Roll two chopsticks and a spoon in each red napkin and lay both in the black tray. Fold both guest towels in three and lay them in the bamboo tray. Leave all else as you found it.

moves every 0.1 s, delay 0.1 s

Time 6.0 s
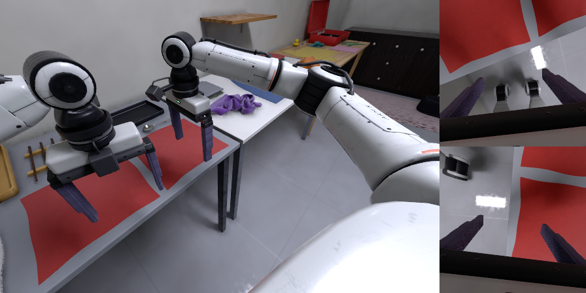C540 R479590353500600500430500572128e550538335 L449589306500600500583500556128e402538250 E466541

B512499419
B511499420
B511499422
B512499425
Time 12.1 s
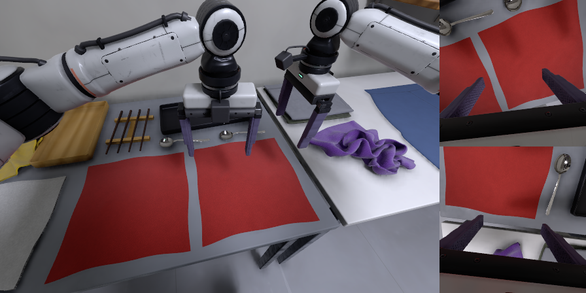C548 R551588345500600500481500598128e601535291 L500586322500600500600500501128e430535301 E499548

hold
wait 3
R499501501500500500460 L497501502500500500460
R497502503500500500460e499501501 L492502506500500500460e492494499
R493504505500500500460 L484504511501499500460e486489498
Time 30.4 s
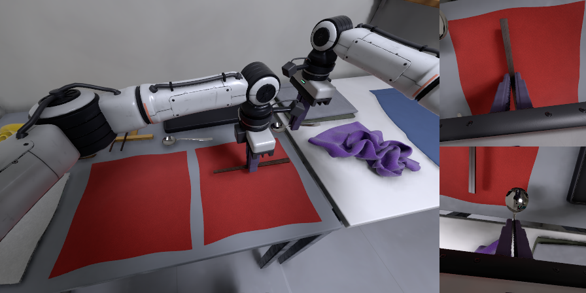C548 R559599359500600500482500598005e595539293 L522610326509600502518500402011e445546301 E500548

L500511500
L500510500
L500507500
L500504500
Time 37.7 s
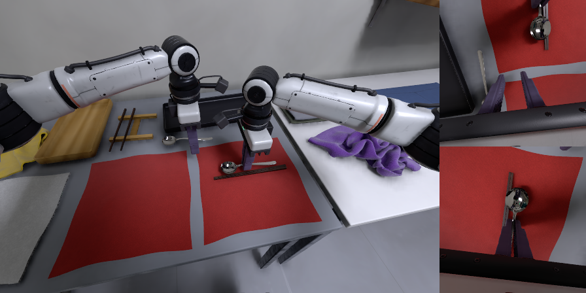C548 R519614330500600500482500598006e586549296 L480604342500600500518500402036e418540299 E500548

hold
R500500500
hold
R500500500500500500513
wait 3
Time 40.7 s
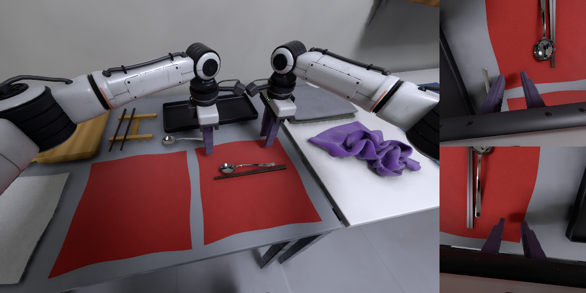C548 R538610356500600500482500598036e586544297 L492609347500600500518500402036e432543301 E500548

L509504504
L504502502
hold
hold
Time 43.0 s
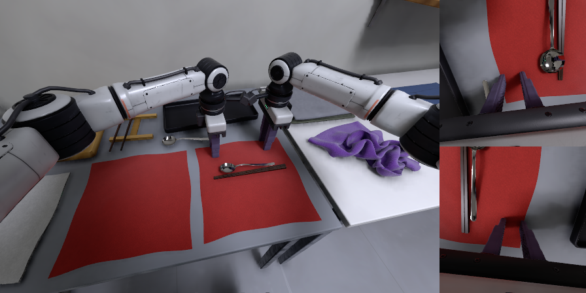C548 R538616356500600500482500598032e585547297 L495616348500600501518500402032e435546302 E500548

hold
R500502500500500500500
hold
R501502500500500500496 L499503500500500500496
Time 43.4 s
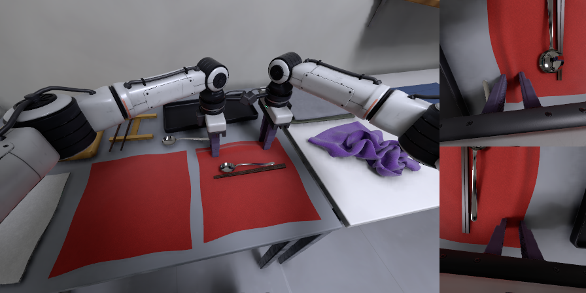C548 R538616356500600500482500598028e585547297 L495616348500600500518500402028e436546302 E500548

hold
hold
hold
R501502500500500500496 L500503500500500500496
hold
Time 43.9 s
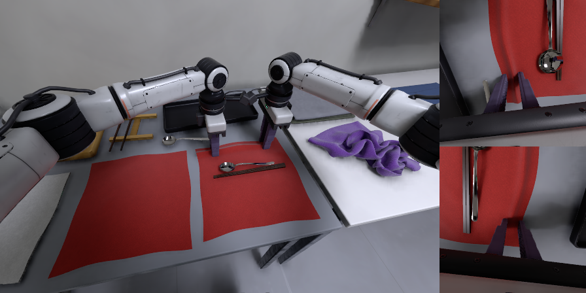C548 R538616356500600500482500598020e585547297 L495616348500600500518500402020e435546301 E500548

hold
hold
R501502500499500500496 L499503500499500500496
hold
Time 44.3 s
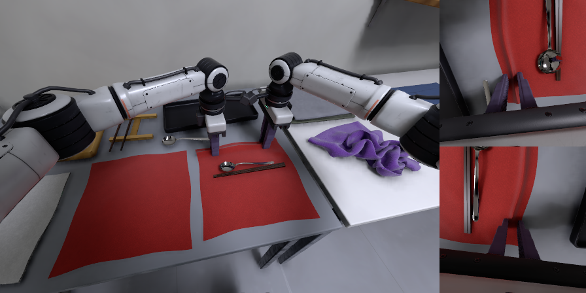C548 R538616356499600500482500598016e585548297 L495616348500600500518500402016e436546302 E500548

hold
hold
R500502500500500499496 L500503499500500501496
hold
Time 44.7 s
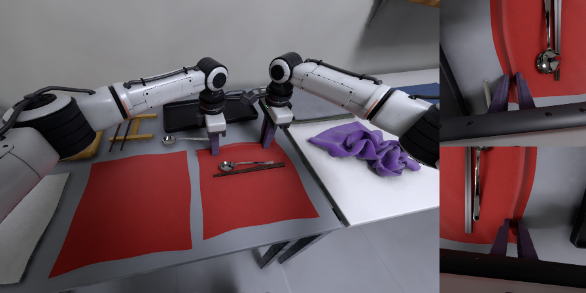C548 R538616356500600500482500598012e585547297 L495616348500600500518500402012e436546301 E500548

R501502500500500500500
hold
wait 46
R501502500500500500496 L499503499499500500496
hold
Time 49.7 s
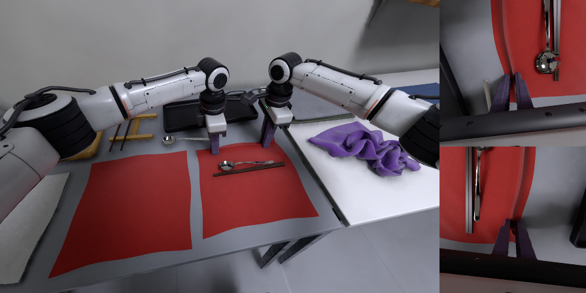C548 R538616356500600500482500598012e585548297 L495616348500600501518501402012e436546301 E500548

R501502500499500500496 L500503499500500500496
R501502500499500500497
L499503500499500500497
R500502500500500499497
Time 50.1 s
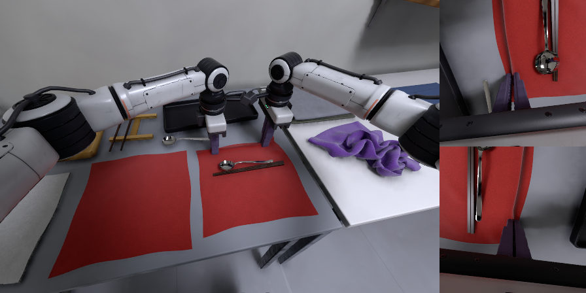C548 R538616356499600500482500598002e585548297 L495616348500600501518501402006e436546301 E500548

hold
R501502500500500500500 L499503500500500500504
R501502500500500500504
L500503500500500500504
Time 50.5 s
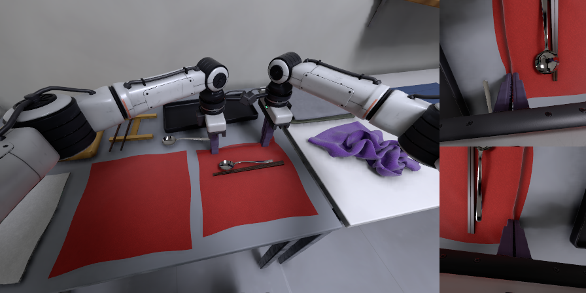C548 R538616356500600500482500598002e585548297 L495616348500600500518500402002e435547301 E500548

hold
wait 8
R501501500 L499501499
R501499499 L499499499e499495501
R501495499500500500500 L500495499500500501500
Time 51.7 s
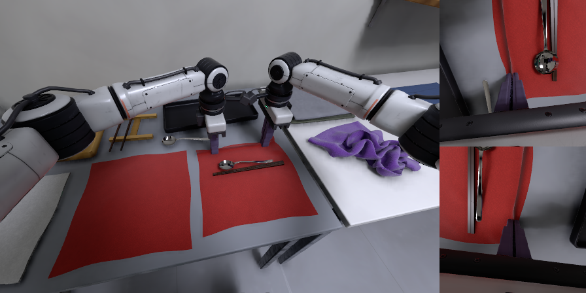C548 R538616356500600500482500598002e585548297 L495616348500600501518500402002e435547301 E500548

R501491498502500500500 L500491499501500501500
R501488497503500501500 L501488497503500501500
R501487496504500501500 L500487495505500501500
R501488494505500501500 L501488494505500501500
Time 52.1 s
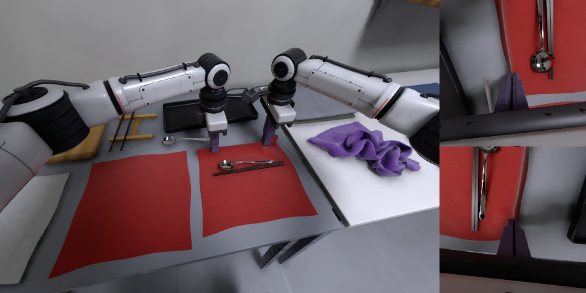C548 R539611355499600505482495598002e589546295 L495611346499600505518505402002e433543302 E500548

R502489493506500501500 L501489493506500501500
R502490492507500501500 L501490492507500501500
R502491491507500501500 L501491491507500501500
R502492490507500502500e520496489 L501492490506500502500
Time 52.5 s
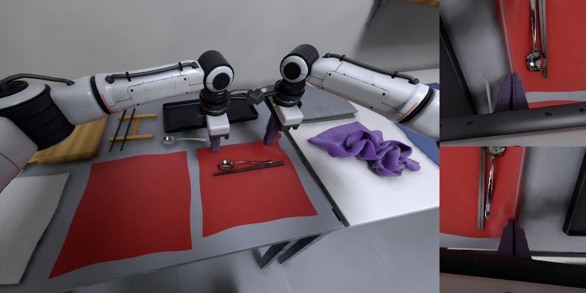C548 R539607351497599515482484597002e598545292 L495607343498599516518516403002e429541301 E500548

R502493490507500502500 L502493489506500502500
R502495489507500501500 L502495489507500502500
R502496488507500501500 L502496489507500502500
R502498488506500501500 L502498488507500502500
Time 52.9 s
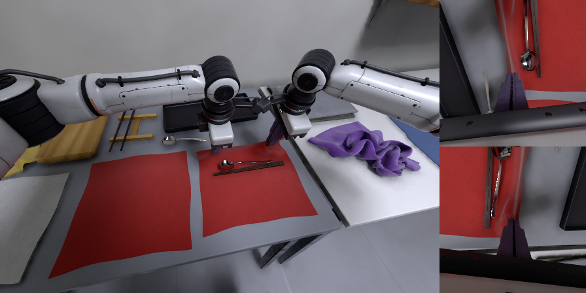C548 R540604347495597525483474595002e604544288 L496604339495597525518525405002e427539301 E500548

R503499488506500501500 L502499488507500501500
R502501488507500501500 L502501489507500501500
R502503488507500502500 L502502488506500502500
R503505489506500501500 L502504488506500502500
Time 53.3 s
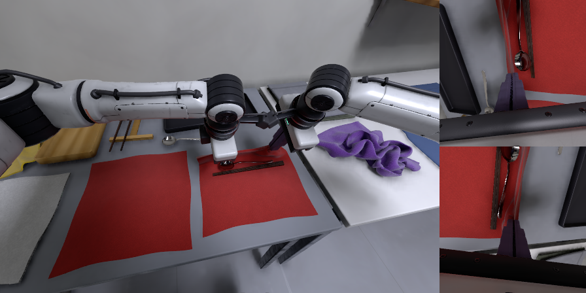C548 R541604342494593536483464592002e610545282 L497604334493593535517536408002e427539301 E500548

R502506490506500501500 L502506489506500501500
R502507491506500501500 L502508490506500501500
R502509491505500501500 L502509491505500501500
R502509493505500501500 L501509493505500501500e505500501
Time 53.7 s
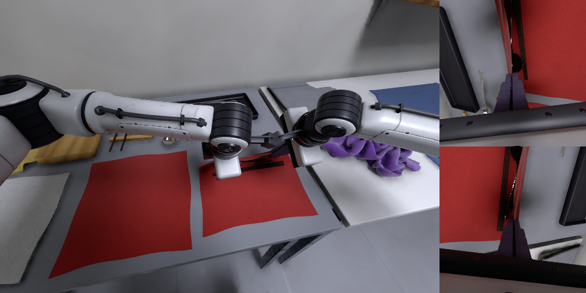C548 R542607337492589545484454588002e616548276 L498607329492589545516546412002e429541301 E500548

R501508494504500501500e506504492 L501508494504500501500e505501501
R501506495503500500500e504500495 L501505496503500501500
R500503497 L500504497
R500503499
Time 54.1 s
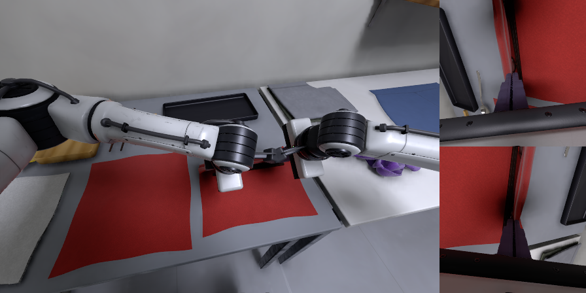C548 R542610335491587549484450585002e618549274 L499610327491587549516550415002e431541302 E500548

hold
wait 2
R501500499 L500500500
R501501498 L500500499
R501501497 L500501498
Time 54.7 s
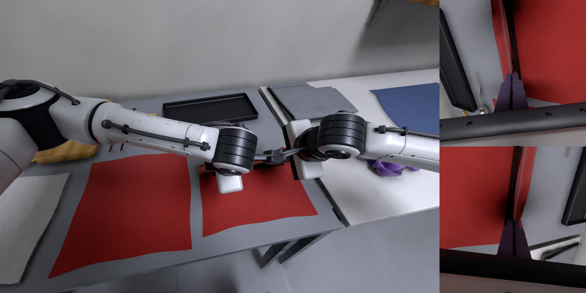C548 R542610334491587549484450585002e618549273 L499610326491587549516550415002e431541301 E500548

R502502496 L500502497
R503502495 L500502497
R503502494 L500502496
R502502494 L500502496
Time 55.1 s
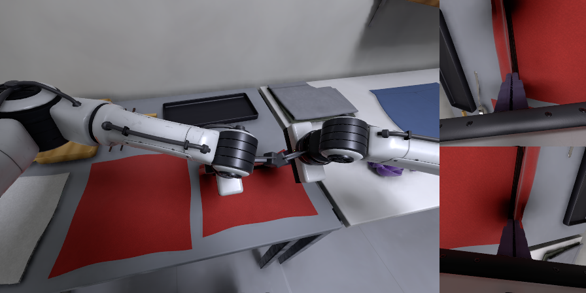C548 R543611333491587549484450585002e619549272 L499611325491587549516550415002e431542301 E500548

R503502495 L499501497
R503501497 L499501498
hold
hold
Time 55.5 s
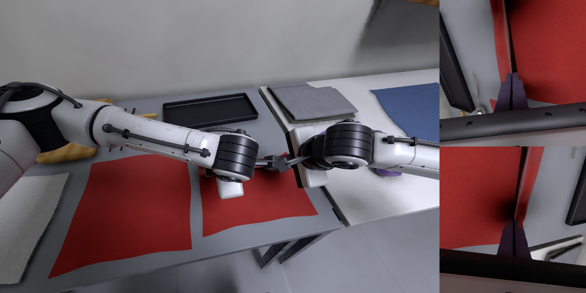C548 R543611330491587549484450585002e620550271 L499611324491587549516550415002e431542301 E500548

R502500500
hold
hold
hold
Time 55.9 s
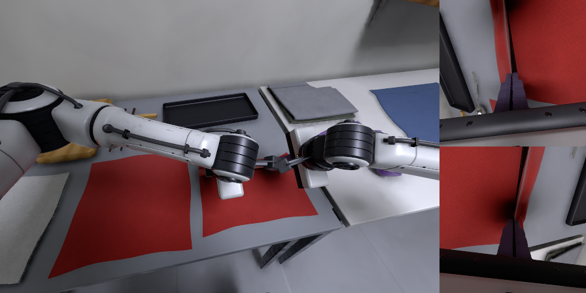C548 R544611330491587549484450585002e620550271 L499611324491587549516550415002e431542301 E500548

R501500501500500500514 L499500500500500500514
hold
hold
hold
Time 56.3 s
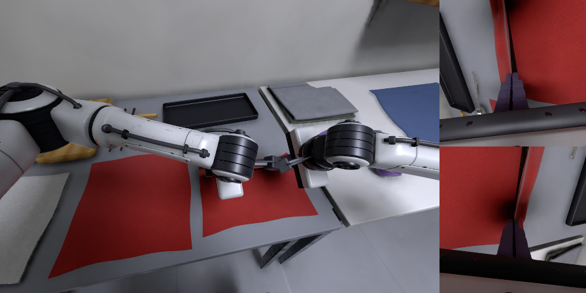C548 R544611330490587549484450585012e620550271 L499611324492587549516550415002e431542301 E500548

hold
R500500500
L500500500
hold
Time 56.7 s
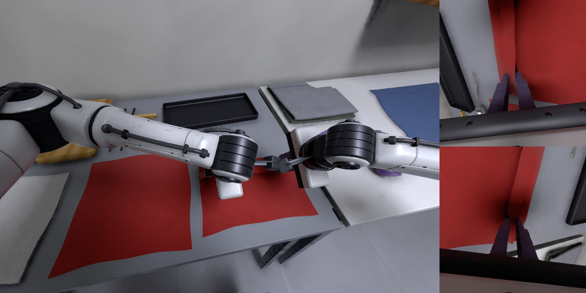C548 R544611330491587549484450585016e620550271 L499611324491587549516550415016e431542301 E500548

hold
hold
R500500499 L500500499
R500500497 L501500497
R501499494 L501499494
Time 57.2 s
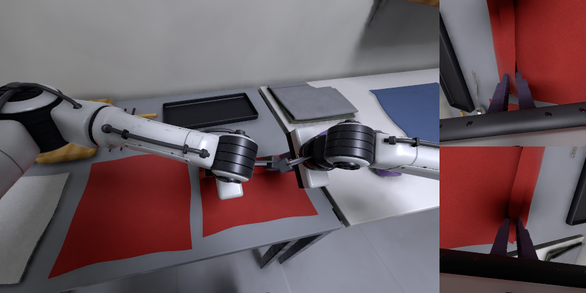C548 R544611330491587549484450585016e621550270 L499611324491587549516550415016e431542301 E500548

R502499492 L501499492
R502498490 L502498490
R502497489498500499500 L503497489498500500500
R501493489495500499500 L503494487495500500500
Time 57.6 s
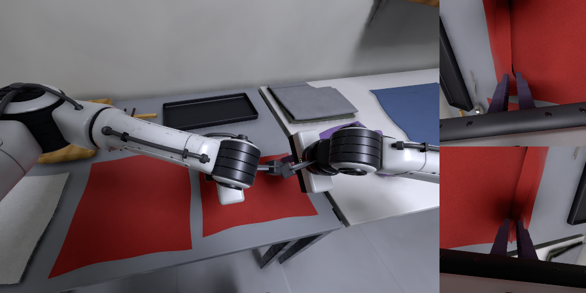C548 R545611326491587549484451585016e622549269 L500611320491587549516549414016e432542302 E500548

R501490489492500499500 L502490487492500499500
R501487489489500498500 L502487486489499498500
R501484489487500497500 L503485486487499497500
R501484489487500497500 L503484487487500497500
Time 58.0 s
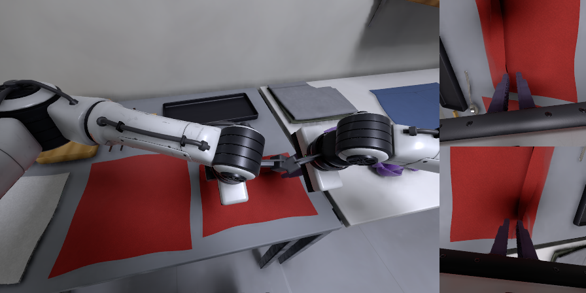C548 R545607322492592539483460590016e621546271 L500607315493592539517539410016e432541302 E500548

R501486490488500498500 L503486488488501498500
R501490493491500499500 L502490492492500499500
R500494496495500499500 L501494495495500499500
hold
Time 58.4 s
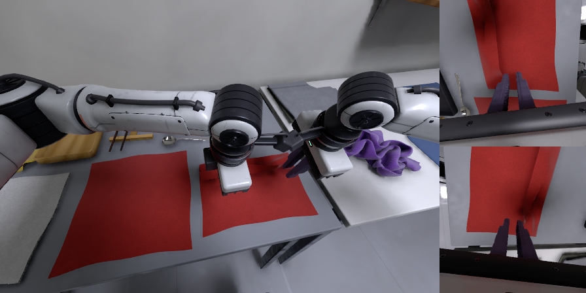C548 R546601318495597522482477596016e618542275 L502601310496597523518523404016e430540301 E500548

R500499500 L500500499499500500500
hold
R500500500
R500501499499500500514 L500500500500500500514
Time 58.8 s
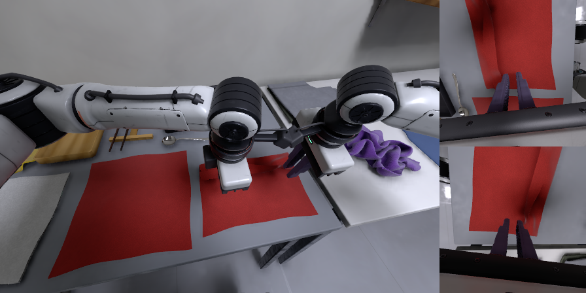C548 R546600317496598521482479596016e618542275 L502600309496598520518521404016e430540301 E500548

R500502497 L500502498499500500500
R501504494498500499500 L500504494498500500500
R503507487496500499500 L500507487496500499500
R504510481494500499500 L500510480494500499500e499507499
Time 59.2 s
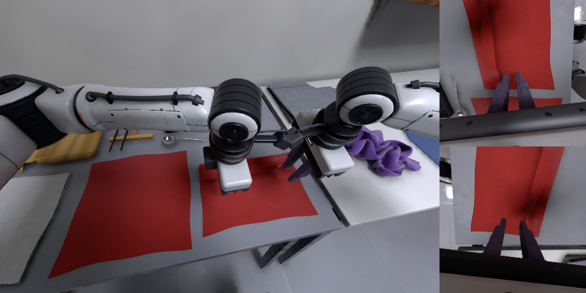C548 R546601316496598519482481596030e618542275 L502601308496598519518519403016e430541301 E500548

R505513475492500499500 L501513475492500499500e498508499
R505514473491500498500 L501514473491500498500
R505514475492500498500 L500514475492500498500
R503513479493500499500 L500514479493500499500
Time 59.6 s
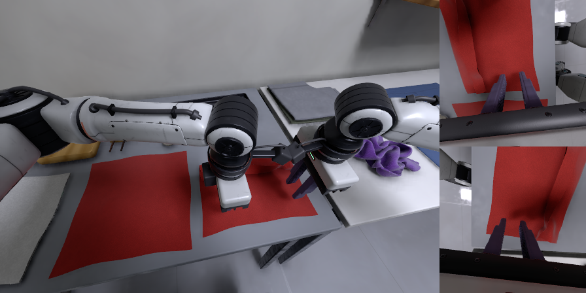C548 R548607304499600507482493598030e619545273 L502607296499600506518506402030e428547301 E500548

R503512485495500499500 L500513486495500499500
R502512491497500499500 L500511492
R501511496 L500510496499500500500
R500510498 L501510498
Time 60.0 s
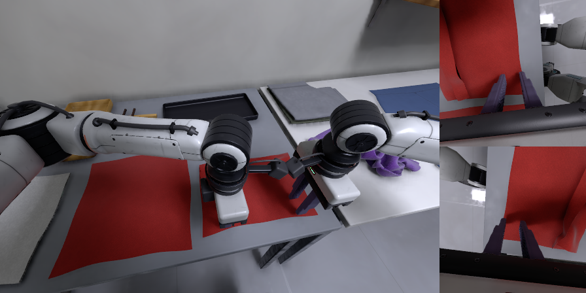C548 R549613298500600500482500598030e620547272 L502613290500600501518501402030e428551300 E500548

R500509499 L501509499
R500508499 L500508499
R500505500 L500505500
R500503500 L500503500
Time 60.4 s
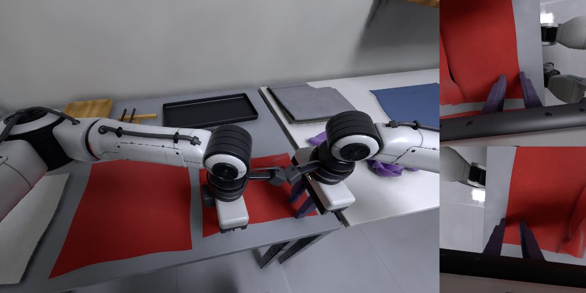C548 R549616298500600500482500598030e620548272 L502616290500600500518500402030e428552300 E500548

hold
hold
R500502500500500500495 L500502500500500500495
hold
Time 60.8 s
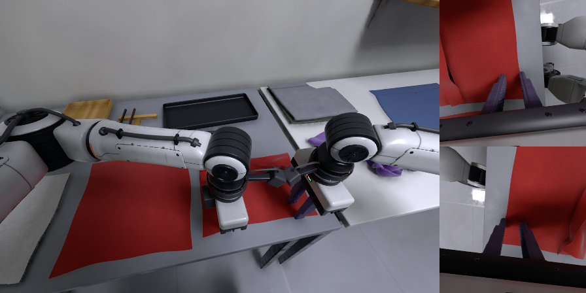C548 R549617298500600500482500598030e620549272 L502616290500600500518500402030e428553300 E500548

hold
hold
R500502500500500501495 L500502500500499500495
hold
